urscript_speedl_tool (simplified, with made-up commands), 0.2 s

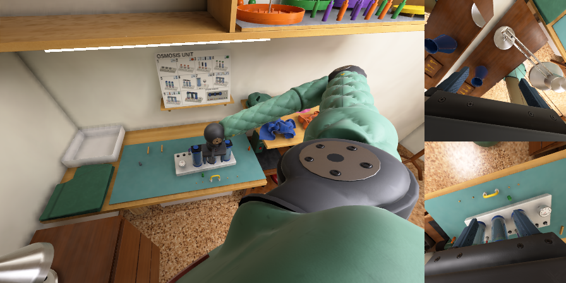R 7 658 492, -2 100 9, -99 0 -14, 78. L -643 326 -113, 0 100 0, 73 0 68, 110. Base. Head -43 46. Camera 840, 0 72 69, 100 0 0

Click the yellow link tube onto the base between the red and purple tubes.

right: speedl(in_tool([0.078, -0.032, 0.177, 0.00, -0.01, -0.08]), a=5)
right: rq_move(75)
left: speedl(in_tool([0.000, 0.000, 0.000, 0.00, 0.00, 0.00]), a=5)
left: rq_move(0)
set_base([0.000, 0.000, 0.00])
set_head([0.00, 0.00])
